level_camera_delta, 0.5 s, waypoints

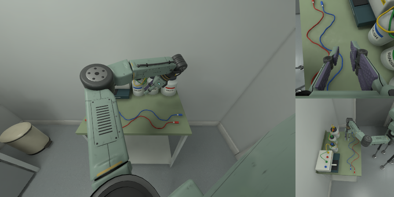R -4 380 510, -62 77 16, 24 0 97, 26. Base. Head -30 41. Camera 557, 0 66 75, 100 0 0

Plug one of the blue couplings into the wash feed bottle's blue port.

R669554453493472441500 B500500500
